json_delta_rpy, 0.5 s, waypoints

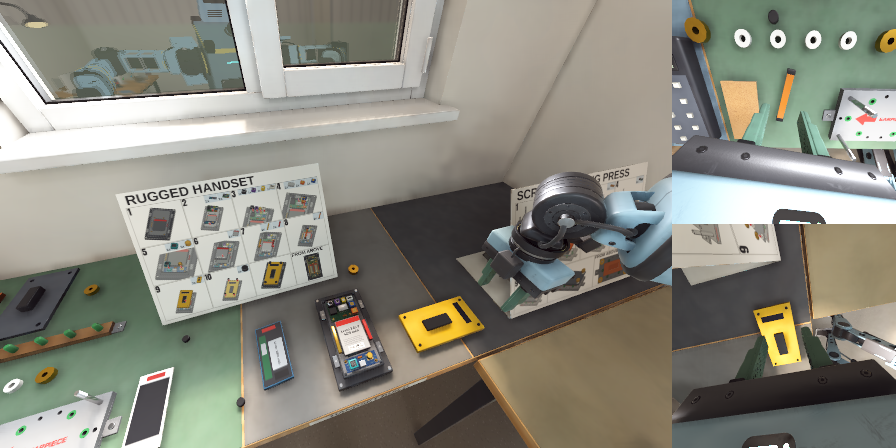R 434 -325 136, 0 0 -100, -97 -25 0, 48. L 251 667 74, 0 0 -100, 4 -100 0, 40. Base. Head -3 41. Camera 191 -4 536, 75 -4 -66, -5 -100 0

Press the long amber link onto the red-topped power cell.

{"right": {"position": {"x": -0.1, "y": 0.0, "z": -0.3}}, "left": {"position": {"x": 0.3, "y": -0.3, "z": -20.6}, "rotation": {"roll": 0.2, "pitch": -0.1, "yaw": -0.1}}, "base": {"forward": 0.1, "left": 0.0, "turn_left": 0.0}}
